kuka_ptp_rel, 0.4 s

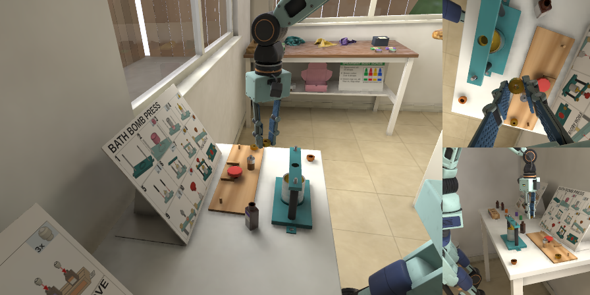R joints 54 25 30 105 -16 53 -139, 437 -237 168, 1 -1 -100, 84 54 0, 26. Torso joints 362. Base. Camera 387 431 533, 22 -83 -50, -97 -23 -5

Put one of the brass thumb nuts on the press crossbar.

PTP_REL {A1 2.60, A2 -12.36, A3 5.87, A4 13.54, A5 6.10, A6 -2.49, A7 -7.99}
GRIP(0.0)
